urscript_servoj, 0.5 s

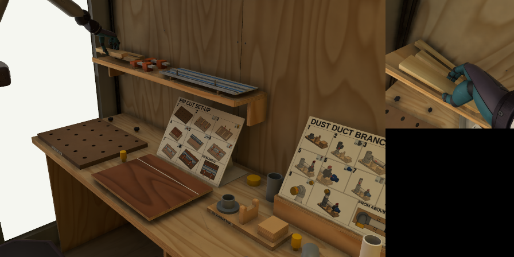R joints -14 42 -9 88 3 4 6, 711 84 438, 18 1 -98, 98 2 18, 33, tips 15 23 124, 23 70 125, 6 70 125, -10 42 56, -22 42 51. Torso joints 964. Base. Camera -320 -1731 811, 62 70 -37, 75 -66 -1
servoj([-0.2398, 0.7253, -0.1631, 1.5299, 0.0442, 0.0667, 0.1047])
rq_move(168)
set_thumb([0.015, 0.023, 0.124])
set_index([0.023, 0.070, 0.125])
set_middle([0.006, 0.070, 0.125])
set_ring([-0.010, 0.042, 0.056])
set_little([-0.022, 0.042, 0.051])
set_torso([0.964])
set_base([0.000, 0.000, 0.0000])

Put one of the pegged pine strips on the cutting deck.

servoj([0.3778, 0.6422, 0.5756, 1.7969, -0.2215, 0.0360, -0.2652])
rq_move(207)
set_thumb([0.017, 0.042, 0.119])
set_index([0.023, 0.062, 0.123])
set_middle([0.006, 0.062, 0.122])
set_ring([-0.010, 0.041, 0.057])
set_little([-0.022, 0.042, 0.050])
set_base([0.000, 0.000, 0.0001])
